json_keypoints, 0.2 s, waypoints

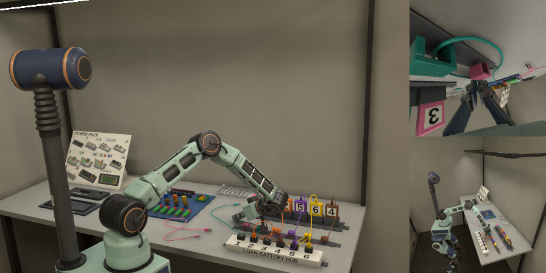R 627 29 875, 22 82 -53, -97 25 -1, 5. Base. Camera -632 -895 1644, 73 63 -26, 64 -77 -6
{"arm": {"points": [600.6, -68.9, 938.9, 638.5, 26.2, 875.0, 614.5, 32.4, 874.9]}, "base": [0.0, 0.0, 0.000]}

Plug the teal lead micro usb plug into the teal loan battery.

{"arm": {"points": [605.3, -64.1, 968.5, 641.8, 28.2, 900.1, 618.7, 33.9, 899.6]}}
